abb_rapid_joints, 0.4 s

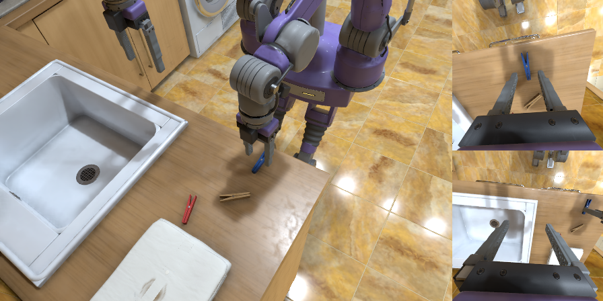R joints -1 8 70 0 82 1, 449 -167 230, 0 0 -100, 0 100 0, 80. L joints -8 9 104 -1 82 3, 436 114 44, 0 0 -100, 8 100 0, 44. Torso joints 277. Camera 801 348 674, -43 -40 -81, -56 82 -10
T_ROB_R: MoveAbsJ [-1.3,7.8,70.1,-0.2,81.7,1.3], vmax, fine, tool0;
T_ROB_R: g_MoveTo 80.0;
T_ROB_L: MoveAbsJ [-7.7,9.5,103.9,-1.1,82.0,3.2], vmax, fine, tool0;
T_ROB_L: g_MoveTo 44.0;
Set_torso [276.8];

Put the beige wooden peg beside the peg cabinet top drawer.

T_ROB_L: MoveAbsJ [-6.6,16.0,98.1,-0.7,81.7,-15.2], vmax, fine, tool0;
